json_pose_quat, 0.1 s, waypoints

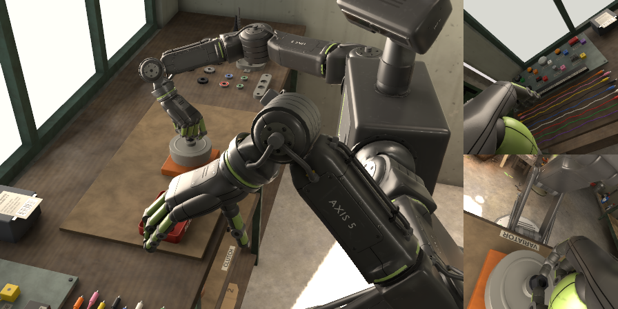R 484 -275 111, -1 -1 -100, -91 42 0, 7, tips 18 31 107, 18 61 108, 7 45 62, -10 43 56, -22 42 51. L 327 441 457, 0 0 -100, -100 0 0, 96, tips 15 12 123, 21 -106 124, 4 -106 125, -13 -107 122, -28 -104 102. Base. Camera 227 951 976, 9 -80 -59, -99 -12 1
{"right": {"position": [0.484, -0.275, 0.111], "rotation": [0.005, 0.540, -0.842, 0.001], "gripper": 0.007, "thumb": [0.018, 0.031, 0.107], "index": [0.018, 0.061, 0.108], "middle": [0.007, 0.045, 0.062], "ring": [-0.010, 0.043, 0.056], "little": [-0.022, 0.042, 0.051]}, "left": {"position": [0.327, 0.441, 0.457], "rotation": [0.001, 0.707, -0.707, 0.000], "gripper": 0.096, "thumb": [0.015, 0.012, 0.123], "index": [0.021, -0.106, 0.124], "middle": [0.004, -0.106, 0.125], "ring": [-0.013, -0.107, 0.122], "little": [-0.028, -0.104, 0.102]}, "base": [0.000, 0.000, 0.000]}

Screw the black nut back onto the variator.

{"right": {"position": [0.486, -0.277, 0.109], "rotation": [0.002, 0.312, -0.950, 0.002], "gripper": 0.000, "thumb": [0.018, 0.040, 0.102], "index": [0.020, 0.049, 0.101]}, "left": {"rotation": [0.000, 0.707, -0.707, 0.000]}, "base": [0.000, 0.000, 0.001]}
